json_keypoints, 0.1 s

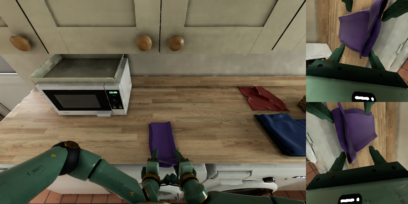R 325 -111 953, 80 16 -58, 59 1 81, 71. L 327 -12 954, 81 -14 -58, -58 -1 -81, 71. Base. Head 0 46. Camera 99 0 1584, 70 0 -72, 0 -100 0
{"right": {"points": [229.2, -130.2, 1022.6, 298.4, -111.5, 916.1, 351.8, -110.8, 989.9]}, "left": {"points": [230.3, 4.0, 1023.1, 300.4, -12.9, 916.8, 353.7, -12.0, 991.2]}, "base": [0.0, 0.0, 0.000], "head": [0.001, 0.799]}

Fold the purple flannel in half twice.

{"right": {"points": [224.3, -130.3, 1022.0, 293.7, -111.6, 915.7, 346.9, -110.8, 989.6]}, "left": {"points": [226.4, 3.9, 1022.6, 297.6, -13.0, 917.7, 349.0, -12.1, 989.7]}}
